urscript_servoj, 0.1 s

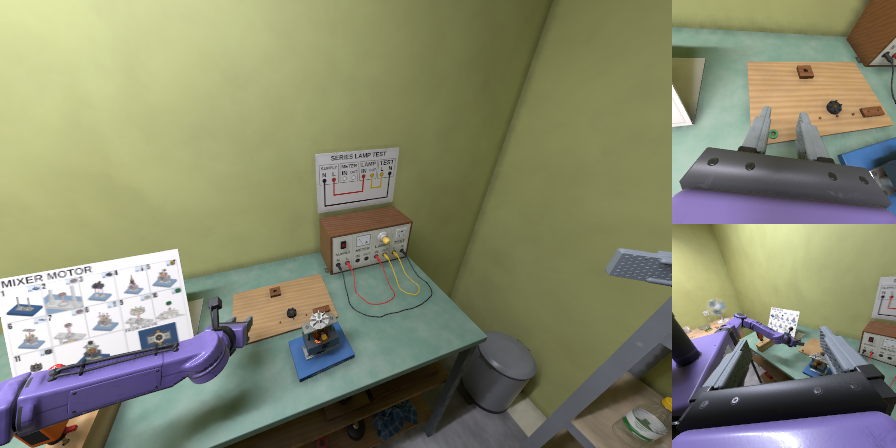R joints 141 101 82 128 146 69 -58, 321 -211 1365, 20 98 -7, 98 -20 1, 94. L joints 89 88 64 128 -6 63 74, 513 386 925, 79 22 -57, 26 -96 0, 36. Torso joints 771. Base. Camera 138 20 1512, 85 19 -50, 22 -98 0
servoj([2.4631, 1.7713, 1.4384, 2.2293, 2.5537, 1.2024, -1.0144]) # right
rq_move(0) # right
servoj([1.5575, 1.5318, 1.1089, 2.2425, -0.1046, 1.0962, 1.2963]) # left
rq_move(156) # left
set_torso([0.771])
set_base([0.000, 0.000, 0.0000])

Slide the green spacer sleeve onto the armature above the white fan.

servoj([1.4973, 1.4818, 1.0499, 2.1649, -0.2228, 1.0391, 1.4447]) # left
set_base([0.000, 0.000, 0.0003])
